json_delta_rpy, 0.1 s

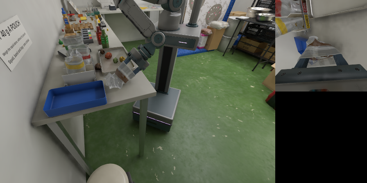R 551 -87 882, 54 -55 -64, -43 48 -77, 66. Base. Camera 1029 191 1236, -69 -30 -66, -40 92 0

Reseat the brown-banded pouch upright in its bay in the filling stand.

{"arm": {"position": {"x": -1.6, "y": 1.9, "z": -4.1}, "rotation": {"roll": -0.2, "pitch": -0.2, "yaw": 0.0}, "grip": 0.63}}
